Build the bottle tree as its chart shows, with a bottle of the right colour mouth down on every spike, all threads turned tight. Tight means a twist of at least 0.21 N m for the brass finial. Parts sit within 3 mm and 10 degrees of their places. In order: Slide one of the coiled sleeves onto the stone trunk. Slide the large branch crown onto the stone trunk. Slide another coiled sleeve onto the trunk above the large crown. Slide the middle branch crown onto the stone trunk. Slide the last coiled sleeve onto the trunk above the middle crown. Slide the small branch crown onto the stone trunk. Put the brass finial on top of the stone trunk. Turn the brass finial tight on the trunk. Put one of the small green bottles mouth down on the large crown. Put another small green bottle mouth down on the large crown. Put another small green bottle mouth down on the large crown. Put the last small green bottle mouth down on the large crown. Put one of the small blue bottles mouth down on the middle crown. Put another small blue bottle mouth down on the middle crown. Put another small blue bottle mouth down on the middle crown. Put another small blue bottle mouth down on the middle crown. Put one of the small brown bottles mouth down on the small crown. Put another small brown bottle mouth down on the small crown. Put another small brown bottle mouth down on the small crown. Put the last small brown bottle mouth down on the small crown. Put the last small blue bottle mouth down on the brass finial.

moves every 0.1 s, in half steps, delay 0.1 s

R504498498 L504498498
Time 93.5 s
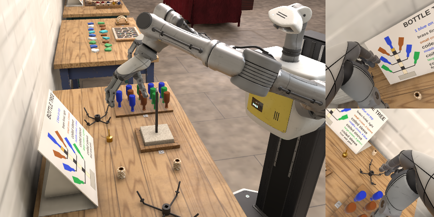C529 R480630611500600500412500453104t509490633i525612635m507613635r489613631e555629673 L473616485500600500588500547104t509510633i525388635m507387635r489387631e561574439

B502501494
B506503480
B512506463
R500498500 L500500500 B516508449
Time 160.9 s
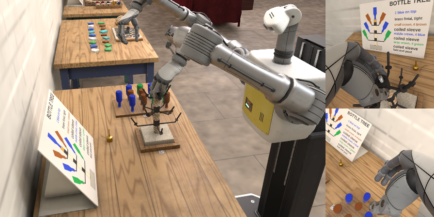C529 R463612632518596480414505450043t514521634i526580636m507581635r489544571e552602669 L496642548474595518556499583022t515470634i526432636m507432636r489454560e530570480

R485558415501472508500 L502496498i500499500m500499500
R485558417501474508500 L506486497t500501499i500499500m500498500
R485556417501474508500 L511470494t500502500i500497500m500497500
R485558415501472508500 L520442488t499506500i500492500m500492500r500501503
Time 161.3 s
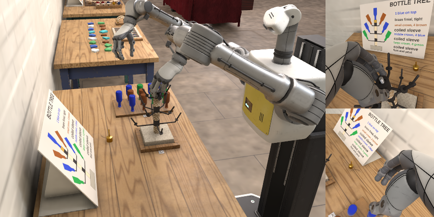C529 R458627612516598486428502431045t514520634i526581636m507582635r489544571e543612666 L497640548475595518556499583026t515472634i526430636m507430636r489454560e531569479

R485558415501472508500 L524420477t499506500i499491500m500492500r500501506
R487556417501474508500 L524424451t499503500i500494500r500501506
R487558417503474508500 L523442425498504498500r500501506
R485558415503474508500 L519462405498506498500r500501505
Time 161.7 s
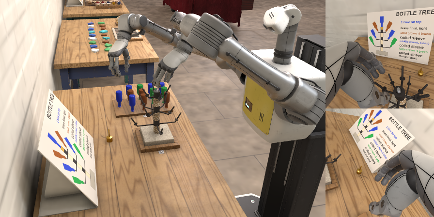C529 R454640594513599491444500417045t514520634i526581636m507582635r489544571e532624659 L501625541474595518556499583039t514477634i526422636m507422636r489455566e535560472

R483558416501474508500e456540457 L516478396497506496500r500501504
R483558418501474508500e457540453 L515484392497506496500r500501502
R485558419502474510500 L515486392497506496500
R485558417502472510500 L513488392495508497500
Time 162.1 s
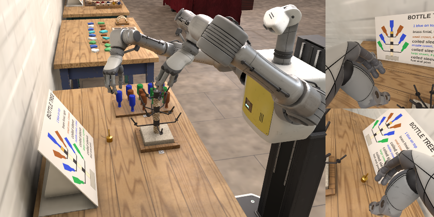C529 R450654576509599495462499408045t514520634i526581636m507582635r489544571e522633649 L504620518477595518561499580039t514477634i526422636m507422636r489456571e540557449

R485558417501472508500 L512490390495508497500
R485558417503474508500 L512490390497506496500
R485558417504474509500 L512490390497506496500
R485558419502474510500 L513488392495506497500e567516400
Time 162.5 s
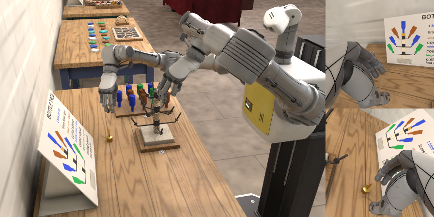C529 R446667558504600499482499402045t514520634i526581636m507582635r489544571e513641636 L507618494480596518565500576039t514477634i526422636m507422636r489456571e550558424

R488552425501476508500 L515488392495506497500e575518407
R493530452501486506500 L515488394498506498500e579526408
R499508484 L513490392498506498500e582530414
L513488394497506496500e588532423
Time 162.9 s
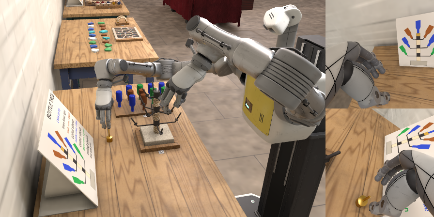C529 R443677545500600500496500400045t514520634i526581636m507582635r489544571e507647623 L510616470482597517569500572039t514477634i526422636m507422636r489456571e567562403

R502498502500500500500 L515488394495506497500e591534431
R502498502 L513488392496506499500e593534440
L513488392498506498500
L513488394498506498500
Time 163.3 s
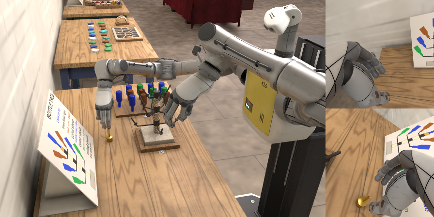C529 R443677545500600500496500400045t514520634i526581636m507582635r489544571e507647623 L512614446485598516573500569039t514477634i526422636m507422636r489457571e588570387

L513488394498506498500
L514486396498506498500
L514486396496506499500
L513486394496506499500
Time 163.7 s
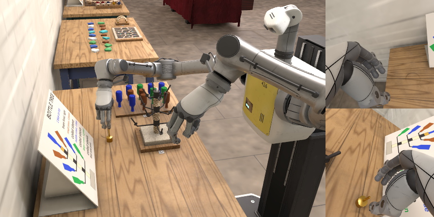C529 R443677545500600500496500400045t514520634i526581636m507582635r489544571e507647623 L515611423487598515576500565039t514477634i526422636m507422636r489457571e608577380

L513486402498506498500
L510490441498504498500
L505496483
hold
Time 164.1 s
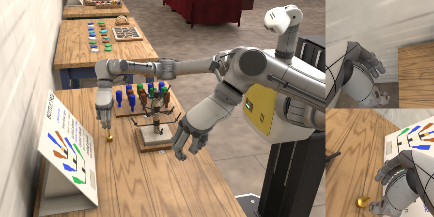C529 R444677545500600500496500400045t514520634i526581636m507582635r489544571e507647623 L518609405490598514579499562039t514477634i526422636m507422636r489457571e620581378

hold
hold
hold
R500498502 L500498502
R499498504 L499498504
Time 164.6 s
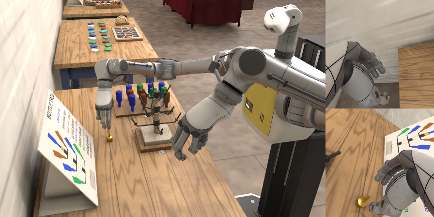C529 R443677545500600500496500400045t514520634i526581636m507582635r489544571e507647623 L518609406489598514579500562039t514477634i526422636m507422636r489457571e620581378

hold
hold
hold
R502532500
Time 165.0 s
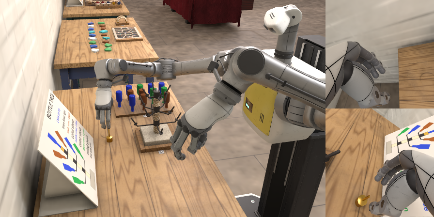C529 R443677545500600500496500400045t514520634i526581636m507582635r489544571e507647623 L517609406489599514579500562039t514477634i526422636m507422636r489457571e619581378

R502568498498500500500t501503500i500497500m500498500
R502580500t501506500i500494500m500495500
R500572502t501506500i500494500
R502554502t501505500i500494500m500495500
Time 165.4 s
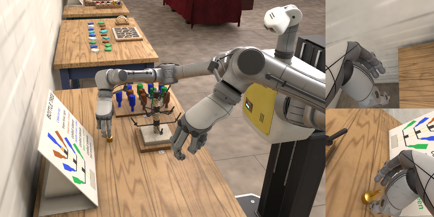C529 R443691545501600500496500400037t514524634i526577636m507578635r489544571e509653623 L517609406489599514579500562039t514477634i526422636m507422636r489457571e619581378

R502530502t501504500i500494500m500495500
R504512501t500499500i500494500m500495500
R502502500t500499500i500494500m500495500
Ri500494500m500495500
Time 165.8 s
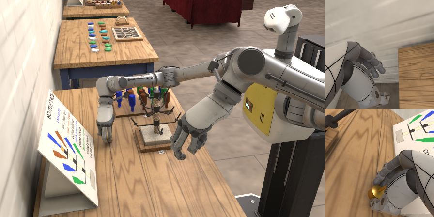C529 R443697545500600499496499400028t515527634i526570636m507572635r489544571e510657622 L517609406489599514579500562039t514477634i526422636m507422636r489457571e619581378

Ri500493500m500495500
R502498502i500493500m500495500
Ri500499499m500495500
Rm500495500
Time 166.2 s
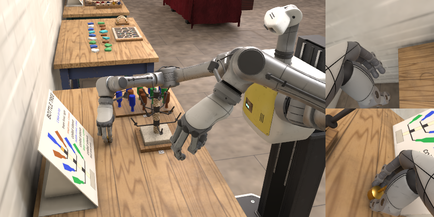C529 R443697545500600499496499400023t514525635i526563636m507566635r489544571e510657622 L517609406489598514579500562039t514477634i526422636m507422636r489457571e619581378

Ri499501499m500495500
Rt501506499i499496499m500499499
Rt501510498i499494499m499498498r500500499
Rt501515497i499493498m499496497r500500497
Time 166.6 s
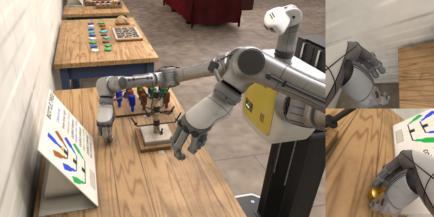C529 R443697545500600499496499400022t514525634i526563635m507564636r489544571e510657622 L517609406489598514579500562039t514477634i526422636m507422636r489457571e619581378

Rt501511498i499495499m500496498
R502496500t501510498r500500497 L502494502
R502488500t501509498r500500497e497486496 L502488502e496486503
R502478502t501509498r500500497e497476496 L502478502e498474502
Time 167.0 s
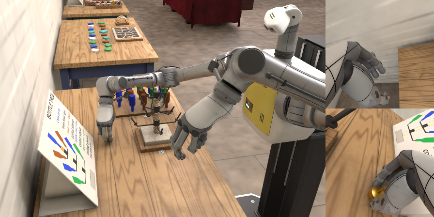C529 R443697545500600499496500400020t515527634i526563636m507564635r489544567e510657622 L517609406489599514579500562039t514477634i526422636m507422636r489457571e619581378

R500466502t501510498i499494498r500500497e497468496 L502468502e496466501
R502458502t500509498r500501497e497462494 L502460502e494464499
R502450502t501510498r500501497e497456496 L502450502e492458499
R502446502t501512498i499493498e495454497 L502446502e492456501
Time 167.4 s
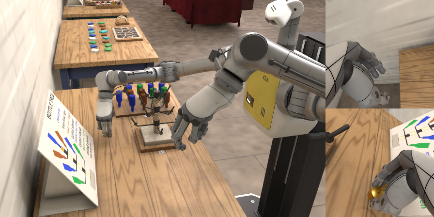C529 R443689545500600499496499400020t515527634i526563636m507564635r489544563e510650622 L517601406489598514579500562039t514477634i526422636m507422636r489457571e620574378

R500454502t501512497m499495498r500501498e495458495 L503454504e494460501
R500460502t501513497e497462494 L503462504e494462499
R502460502t501513497i498493497r500501499e497462494 L502460502e496460499
R502456502t501512497r500501499e497460494 L502458502e494458499
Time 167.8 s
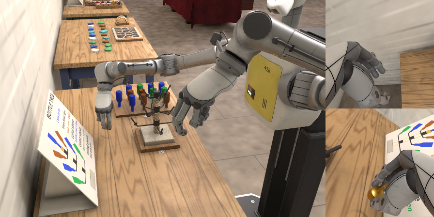C529 R443679545500600499496499400019t515528634i527563636m506563635r489546561e510641622 L517591406489598514579500562039t514477634i526422636m507422636r489457571e619565378

R502456502t500512497i498492497e497458494 L502456502e494458499
R502456502t500512497e497456494 L502456502e494458501
R502458502t500512497e497458494 L502458502e496458501
R502456502t500512497e497460494 L502458502e496458501
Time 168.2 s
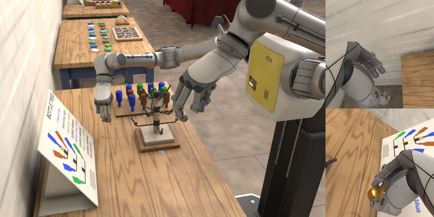C529 R443670545500600500496500400019t515528634i527563636m506563635r489546560e510631622 L517582406489598514579500562039t514477634i526422636m507422636r489457571e619556378

R502458502t500512497e497460494 L502460502e494460499
R502456502t500512497e497458494 L502456502e494458499
R502456502t500512497e497458494 L502456502e494456501
R502456500t500512497e497458494 L502456502e494458501
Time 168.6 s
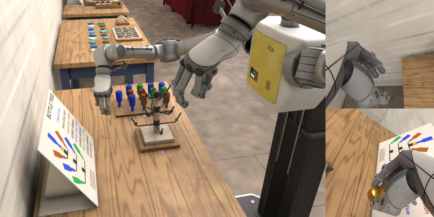C529 R443661545500600499496499400019t515528634i527563636m506563635r489546560e510622623 L517573406489598514579500562039t514477634i526422636m507422636r489457571e619547378

R502456502t500512497e497458494 L502456502e494460499
R502458502t500512498m500496499e497458494 L502458502e494458499
R502456502t500512498e497458494 L503456504e494456501
R502458502t500512498i497491497e497460494 L503458504e496460501
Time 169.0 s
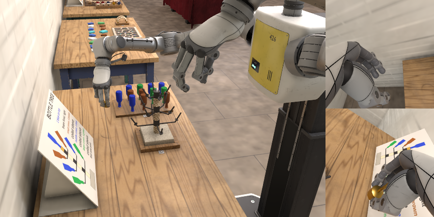C529 R443652545500600500496500400019t515528634i527563636m506563635r489546560e510613623 L517564406489599514579500562039t514477634i526422636m507422636r489457571e619538378

R502460502t500512497e497462494 L502462502e494462499
R502466502t500512497e499464492 L502466502e496462499
R502476502t500512497e499470492 L502476502e498468498
R502488502t500512497 L502488502e496484499
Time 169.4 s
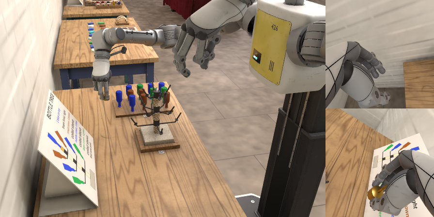C529 R443644545500600499496500400019t515527634i525563636m506563635r489546560e510604622 L517556406489599514579500562039t514477634i526422636m507422636r489457571e619529378

Rt500512497 L502494502
Rt500512497
Rt499512497
Rt499512497
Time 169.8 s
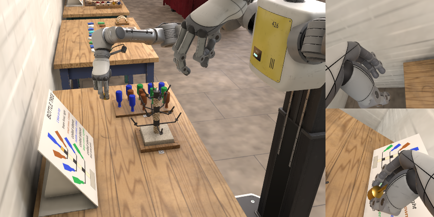C529 R443643545500600500496500400019t515527634i525563636m506563635r489546560e510603622 L517556406489599514579500562039t514477634i526422636m507422636r489457571e620527378

Rt499512497
Rt499512497 B498496500
Rt499512497 B494487499
Rt499512497 B488475499
Rt499512497 B483464500
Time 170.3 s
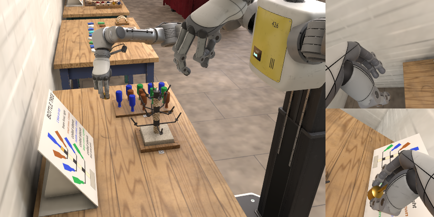C529 R444643546500600500496500400019t515527634i525563636m506563635r489546560e511603625 L517556407490598514579499562039t514477634i526422636m507422636r489457571e620527381

Rt499512497 B479455500
R503496508t499512497 B476449499
Rt499512497m500497498 B474446499
Rt498512498 B474447499
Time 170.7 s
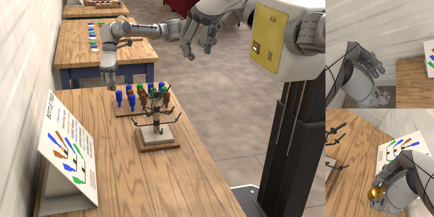C529 R448643569500600499496499400019t515527634i525563636m506563635r489546560e516603646 L522555430489599514579500561039t514477634i526422636m507422636r489457571e624527401

Rt498512498 B476451499
Rt498512497 B480458499
Rt498512497m500497499 B484467500
Rt498512497 B489477500
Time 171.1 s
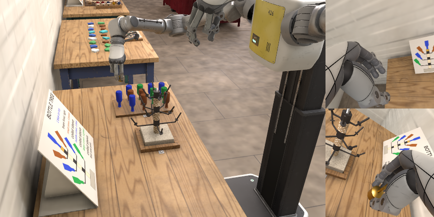C529 R454643593500600499496499400020t515527634i525563636m506563635r489546560e521603669 L527555454489599513579500561039t514477634i526422636m507422636r489457571e629527424

Rt498512497
Rt498512497
Rt498512497
Rt498512497
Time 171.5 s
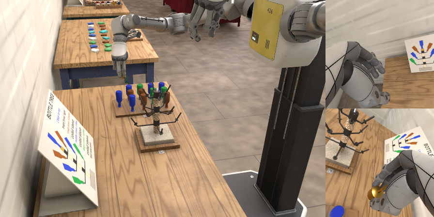C529 R455643599500600499496499400020t515527634i525563636m506563635r489546560e522603675 L528555460489599513579500561039t514477634i526422636m507422636r489457571e630527431

Rt498512497
R504496509t497512497
Rt497512497
Rt497512497
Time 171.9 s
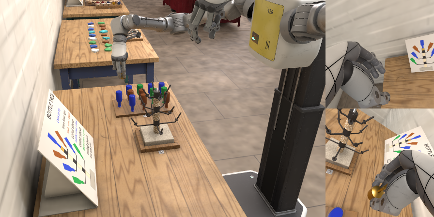C529 R455643598500600499496499400020t515527634i525563636m506563635r489546560e522603675 L528555459489598514579500561039t514477634i526422636m507422636r489457571e630527430

Rt497512497
Rt497512497
R506496499500498500500t497512497
R526482475500486500500t497512497
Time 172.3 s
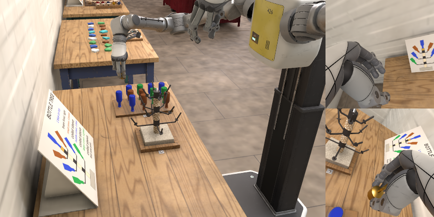C529 R455643598500600500496500400020t515527634i525563636m506563635r489546560e522603675 L528556459490599514579500561039t514477634i526422636m507422636r489457571e630527430

R549464444500474500500t497512497
R560454428500468500500t497512497
R562450427500466500500t497512497
R562450427500464500500t496512497
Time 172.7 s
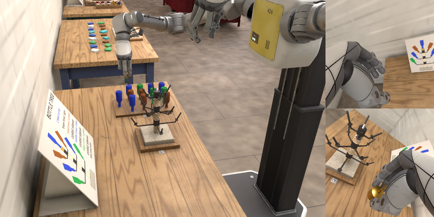C529 R463637588500600500512500401020t515527634i525563636m506563635r489546560e520601671 L528555459489599514579500561039t514477634i526422636m507422636r489457571e630527431

R562454427500464500500t496512497
R561460425500466498500t496512497
R563466425500466498500t496512497
R567478422500464498500t496512497
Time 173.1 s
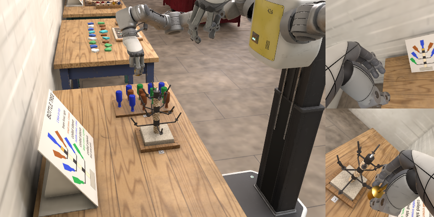C529 R476628571500600500538500407020t515527634i525563636m506563635r489546560e515598661 L528556459489599514579500561039t514477634i526422636m507422636r489457571e630527430

R567492422500464500500t496512497
R565510423500466500500t496512497
R560522430500468500500t496512497
R539516456500480500500t496512497
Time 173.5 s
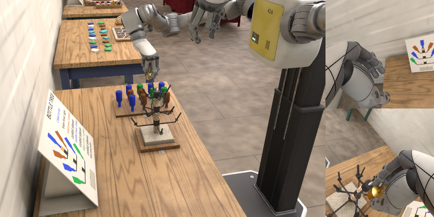C529 R491626554500600500561500421020t515527634i525563636m506563635r489546560e511598646 L528556459489599514579500561039t514477634i526422636m507422636r489457571e630527430

R516504487t496512497
Rt496512497
R501498506498500498500t496512497
Rt496512497
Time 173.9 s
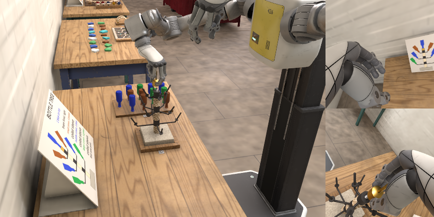C529 R496629548500600501568501427020t515527634i525563636m506563635r489546560e511599641 L528556459489598514579500561039t514477634i526422636m507422636r489457571e630527431

R502498502500500500500t496512497
Rt496512497
R506508501t496512497
R509518502t496512497
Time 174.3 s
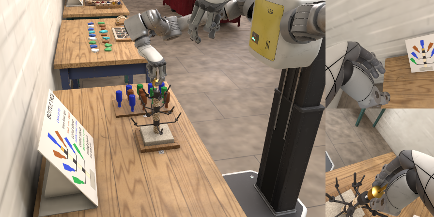C529 R496629548500600500568500427020t515527634i525563636m506563635r489546560e511599641 L528556459489598514579500561039t514477634i526422636m507422636r489457571e630527430

R509520502t496512497
R505514503498500500500t496512497
R503512504t496512497
R502512502t496512497
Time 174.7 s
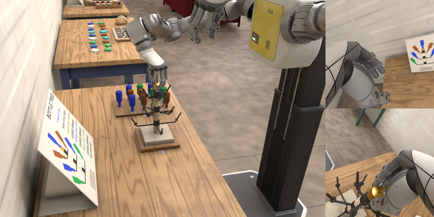C529 R497633548500600500568500427020t515527634i525563636m506563635r489546560e512602641 L528556459489598514579500561039t514477634i526422636m507422636r489457571e630527431

R502506502t496512497
Rt496513497i499492497m501498500
Rt496513497
Rt496513497m500499500
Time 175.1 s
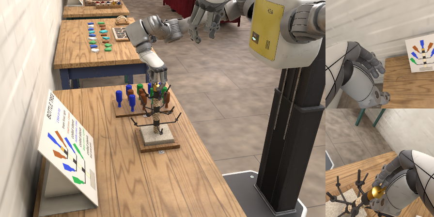C529 R497635548500600499568499427020t515526634i526562635m507562635r489546560e513603641 L528556459489598514579500561039t514477634i526422636m507422636r489457571e630527431

R502500502500504500500t496515496i498492497m500498499
R502500502500538500500t497519495i498490496m500496498
R500500502500580500500t497519495
R501500504500600500500t497520495
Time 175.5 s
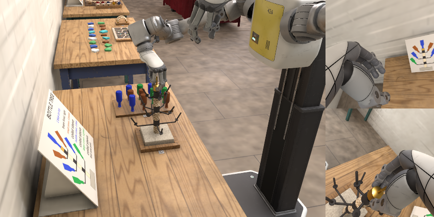C529 R496635548500600500552500415019t515526634i526561635m507562635r489546560e513604644 L528556459489598514579500561039t514477634i526422636m507422636r489457571e630527431

R503500504500602500500t497519495
R504500501498604500500t497518495e534554518
R506500501498604500500t497518495
R507500503498604500500t497518495
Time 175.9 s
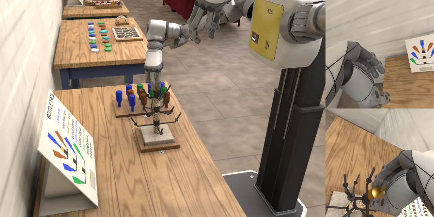C529 R496635548501600500477500403019t515527634i526561635m507563635r489546560e520613652 L528556459490598514579500561039t514477634i526422636m507422636r489457571e630527430

R506500501500604502500t497518495
R506500501500604502500t496518495
R508500499500602500500t496517495
R508500499502586500500t496517496m499494498
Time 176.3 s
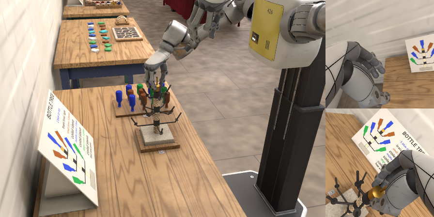C529 R495635548501600499415500448018t515528634i527562635m507564635r489546560e525624643 L528556459490599514579500561039t514477634i526422636m507422636r489457571e630527430

R508500499502568502500t496516496i497489496
R509500494502558500500t496516496e471462463
R511500494502558498500t496515496m500493497e405360502
R506502501502566498500t496515496m500491497e384296501
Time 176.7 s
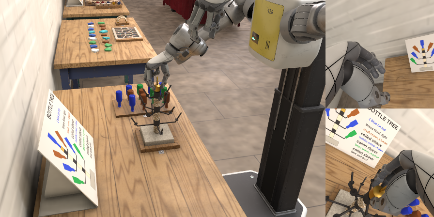C529 R496635547500600498400500496018t515530634i526562635m506566635r489546560e525624630 L528556459489599514579500561039t514477634i526422636m507422636r489457571e630527431

R503502507502574498500t496514497e415304471
R505500505502582498500t495513496e452336438
R506500501501594496500t495513496e477362419
R508500499501578496500t497507498i498494498m500495498e493404430
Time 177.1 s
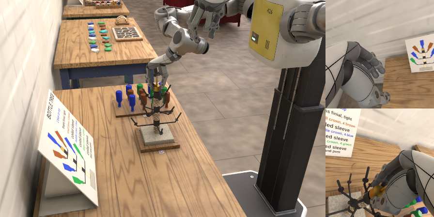C529 R495635549499600499410500545018t515530634i526563635m507566636r489546560e507585625 L528556459490599513579500561039t514477634i526422636m507422636r489457571e630527431

R508498499500540498500t500500501i500499500m500499500e499446462
R506500499500512498500t500499500i500500499m500501500e501478482
Ri500500499
Rt500498499i499499499m500499499
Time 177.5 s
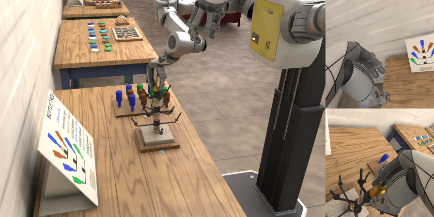C529 R496635549500600500433500574022t515530634i527566636m507570637r489546560e506570616 L528556459489599514579500561039t514477634i526422636m507422636r489457571e630527431

Rt500498500i499499500m500499499
Rt499495500i499503500m500503499r500500501
R504500501500488500500t499492500i500510499m500508499r500498505e498480502
R502500502498448500500t499494500i499513499m500509499r500497507e495426517 Le494502499
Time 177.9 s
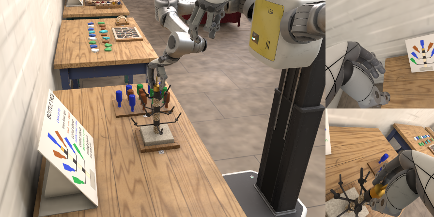C529 R496635548500600500432500573029t515526634i527569636m506573636r489546561e506570616 L528556459489598514579500561039t514477634i526422636m507422636r489457571e630527431

R500498502498410500500t500498500i498510499r500497507e492416546
R501494504500396500500i499503500m500501500r500499506
R503496506498394500500t500502500i500498500m500498500
R501498504498394498500
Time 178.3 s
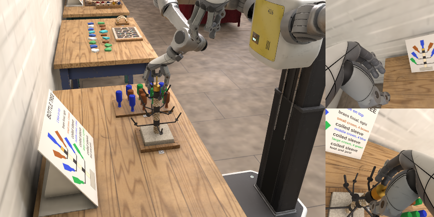C529 R496635548500600501401500516041t514522634i525580635m507580635r489543570e504557624 L528555459489598514579500561039t514477634i526422636m507422636r489457571e630527430

R500498502498394498500r500500501
R502498502498394500500
R502498502496392501500e512480583
R503496504496394499500
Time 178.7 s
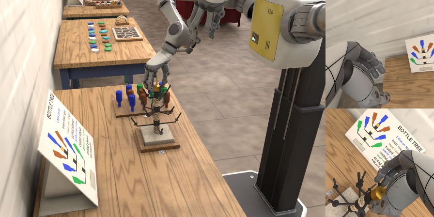C529 R496636548500600502420501440038t514523634i526578635m506578635r489543571e505555644 L528556459489598514579500561039t514477634i526422636m507422636r489457571e630527430

R503496504498398498500e512436522
R502498502498404498500e513402471
R504498499495412497500
R500496498496418499500e538352344
